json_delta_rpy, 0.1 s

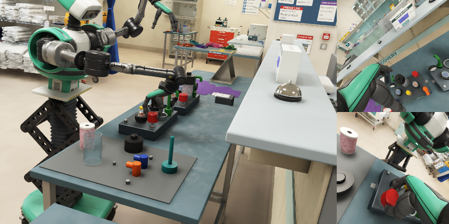R 510 -186 105, 0 1 -100, -94 33 1, 42, tips 17 19 124, 23 76 125, 6 76 125, -10 40 64, -21 39 58. L 427 252 446, 0 1 -100, -100 0 0, 96, tips 15 12 123, 21 -106 124, 4 -106 125, -13 -107 122, -28 -104 102. Base. Camera 819 -1459 575, -18 93 -33, 97 21 8

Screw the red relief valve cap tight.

{"right": {"position": {"x": -0.1, "y": 0.5, "z": -0.4}, "rotation": {"roll": 0.1, "pitch": 0.0, "yaw": -7.0}, "grip": 0.27, "thumb": {"thumb_x": -0.1, "thumb_y": 1.5, "thumb_z": -0.3}, "index": {"index_x": -0.6, "index_y": -3.3, "index_z": 0.2}, "middle": {"middle_x": 0.0, "middle_y": -2.6, "middle_z": -0.5}, "ring": {"ring_x": 0.0, "ring_y": 0.0, "ring_z": -1.3}, "little": {"little_x": 0.0, "little_y": 1.1, "little_z": -1.6}}}
